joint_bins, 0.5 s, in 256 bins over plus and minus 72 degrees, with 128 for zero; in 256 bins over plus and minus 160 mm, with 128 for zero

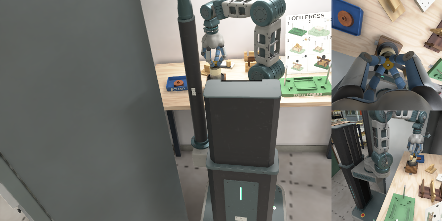R joints 31 -85 -6 112 0 74 163, 374 155 172, 0 0 -100, -32 -95 0, 22, tips 0 -18 156, 22 0 157, 0 24 157, -18 0 156. Torso joints 543. Base. Camera -867 -29 891, 73 29 -62, 24 -96 -17

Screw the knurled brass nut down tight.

128 128 128 128 129 128 128 38 128 107 140 162 128 151 128 164 152 96 127 150 128 128 128 128
